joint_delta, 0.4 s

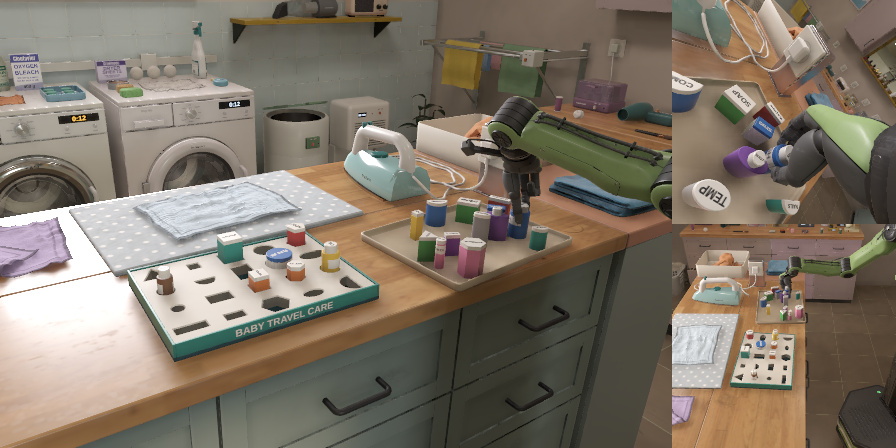R joints 16 39 86 -98 60, 453 -522 54, -20 -5 -98, 27 -96 -1, 31, tips 15 23 124, 24 69 125, 6 70 125, -10 41 63. Torso joints 773. Base. Camera 97 532 467, 56 -73 -39, -79 -61 2

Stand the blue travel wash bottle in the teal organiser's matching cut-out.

R546515548416454485t501508498i499495499m500497499r500500496 B500500500
